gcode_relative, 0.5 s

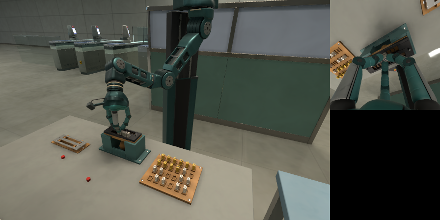R 337 -477 128, 0 0 -100, -97 24 0, 9, tips 0 -14 152, 11 6 153, -11 6 153. Base. Camera 938 -493 486, -85 30 -43, 33 94 2

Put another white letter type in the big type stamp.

G91 G1 X-0.1 Y0.2 Z-2.1 A0.0 B0.0 C0.0 S0.0
M100 (index) 1.0 1.0 0.2
M100 (middle) -0.2 1.1 0.0
